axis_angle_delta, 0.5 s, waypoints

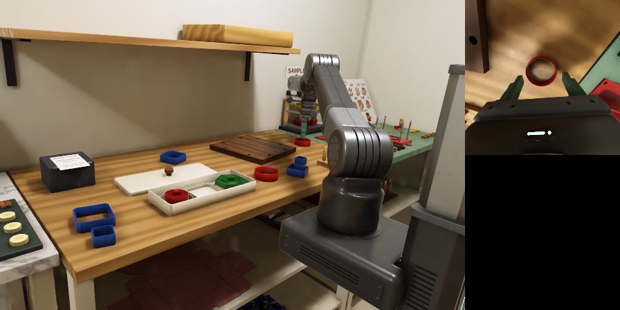R 600 -534 913, 0 0 -100, 49 -87 0, 81. Base. Camera -310 741 1270, 70 -65 -30, -66 -75 6

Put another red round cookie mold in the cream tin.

position: 0.1 0.5 -2.0; rotation: -0.26 0.21 0.94 0.9; gripper: 8.7
base: 0.0 0.0 0.0
